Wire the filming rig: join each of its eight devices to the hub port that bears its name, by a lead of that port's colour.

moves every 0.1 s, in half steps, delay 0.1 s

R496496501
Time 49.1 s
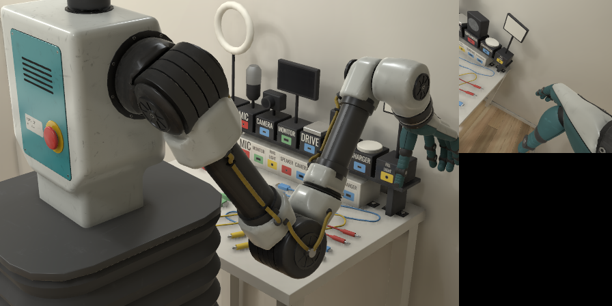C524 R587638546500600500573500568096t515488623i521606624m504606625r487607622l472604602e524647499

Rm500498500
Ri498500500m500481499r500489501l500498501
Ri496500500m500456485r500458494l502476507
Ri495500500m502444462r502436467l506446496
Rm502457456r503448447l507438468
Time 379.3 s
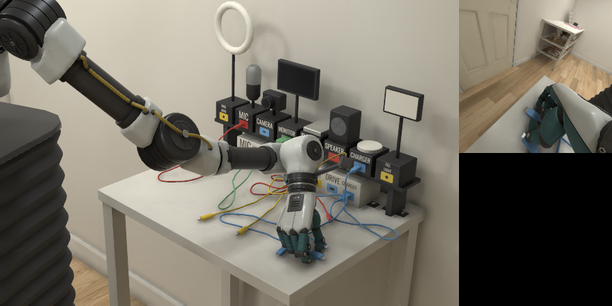C524 R546700571530594485453501411017t517524607i517568608m506544574r490540566l478539560e471635572

R493498493501498506500
R492500491501498504500
R490504492t500501500
R488506492
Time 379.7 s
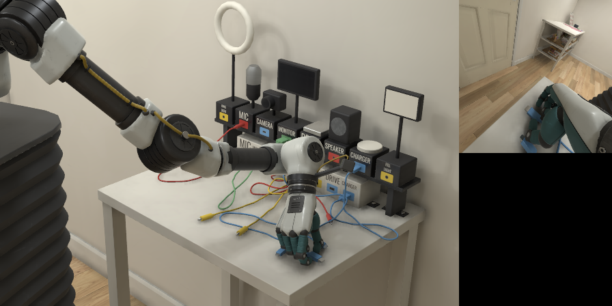C524 R545701570526595487455500411016t517525606i517568608m506544574r490540566l478539560e471635570

R493502495
R493502495t500501500
hold
hold
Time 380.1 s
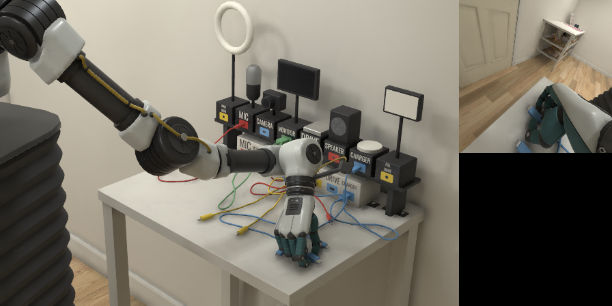C524 R544701569527595487455500411015t518525606i517568608m506544574r490540566l478539560e471636568

hold
hold
Ri499501500
Rt499503500i499498500
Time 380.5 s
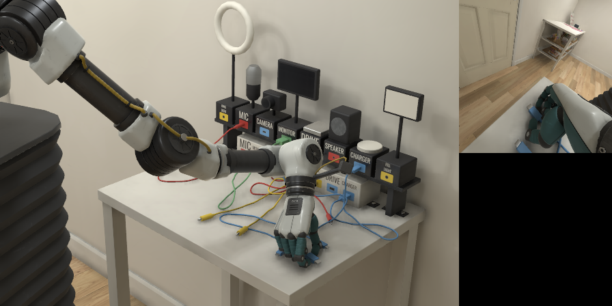C524 R544701569527595487455500411015t518526606i517567607m506544574r490540566l478539560e471636568

Rt500505500i500495500
hold
Ri501495501
Ri501496501
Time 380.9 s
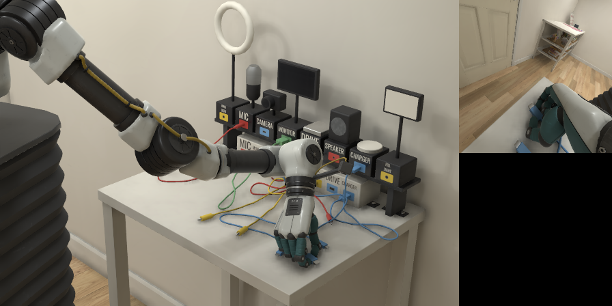C524 R544701569527595486455500411010t518529606i518564607m506544574r490540566l478539560e471636568

Rt499500501i500499500
Rt500509496i501491495m500500498r500500498l501500498
Rt501518491i503483489m500500497r500500497
R496500501t503523487i505479485m500500497l501500497
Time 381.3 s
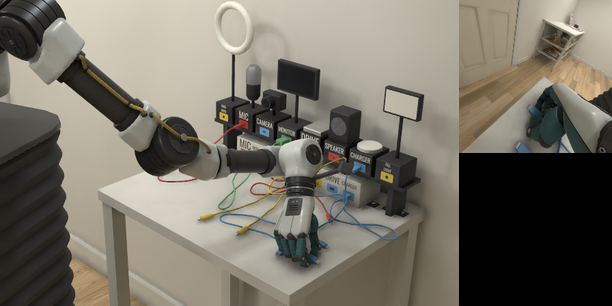C524 R544702569527595486455500411005t518532605i518560606m506544573r490540565l479539559e471636568

R496490499i504480487m500500497r500500497
R496480499500498500500t503524487i504478486m500500497r500500497l500500498
R495474497500492498500t503521488i504479488m500500497l500500498
R491476494500486498500t502517490i503482489m500500497r500500497l500500498
